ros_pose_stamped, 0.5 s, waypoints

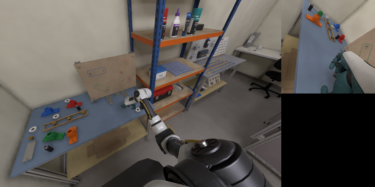R 542 -204 925, 17 7 -98, 50 86 15, 29, tips 15 17 112, 15 77 112, 6 44 73, -10 40 65, -21 39 59. Base. Head -30 42. Camera 65 -46 1544, 64 -37 -67, -50 -87 0
pose: {position: {x: 0.5419, y: -0.2044, z: 0.9254}, orientation: {x: 0.262, y: 0.961, z: 0.056, w: 0.073}}
gripper: {position: 0.0287}
thumb: {thumb_x: 0.0153, thumb_y: 0.0166, thumb_z: 0.1120}
index: {index_x: 0.0155, index_y: 0.0769, index_z: 0.1121}
middle: {middle_x: 0.0065, middle_y: 0.0438, middle_z: 0.0734}
ring: {ring_x: -0.0100, ring_y: 0.0402, ring_z: 0.0652}
little: {little_x: -0.0210, little_y: 0.0391, little_z: 0.0590}
base: {forward: 0.0000, left: 0.0000, turn_left: 0.000}
head: {pan: -0.521, tilt: 0.732}

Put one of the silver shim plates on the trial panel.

pose: {position: {x: 0.5514, y: -0.2265, z: 0.8671}, orientation: {x: 0.136, y: 0.977, z: -0.016, w: 0.165}}
gripper: {position: 0.0349}
thumb: {thumb_x: 0.0154, thumb_y: 0.0121, thumb_z: 0.1108}
index: {index_x: 0.0152, index_y: 0.0813, index_z: 0.1117}
middle: {middle_x: 0.0065, middle_y: 0.0439, middle_z: 0.0740}
ring: {ring_x: -0.0101, ring_y: 0.0402, ring_z: 0.0656}
little: {little_x: -0.0206, little_y: 0.0392, little_z: 0.0594}
base: {forward: 0.0000, left: 0.0001, turn_left: 0.000}
